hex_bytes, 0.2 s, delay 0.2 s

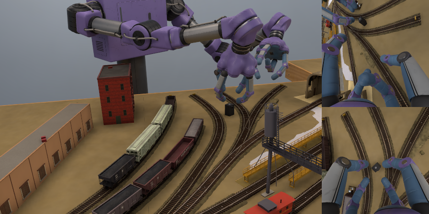R 231 375 1089, -8 93 35, 58 33 -75, 59, tips 0 -39 179, 39 0 179, 0 39 179, -39 0 179. L 422 376 1296, -37 71 -60, -81 7 58, 45, tips 0 33 179, 110 0 179, 0 -32 179, 26 0 114. Camera 464, -2 35 94, 100 6 0

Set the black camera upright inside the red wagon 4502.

7E68248C28027FA7F3B28800800800800800800800800800800800800801800801800800800C4B800800800800800800800800800800800800
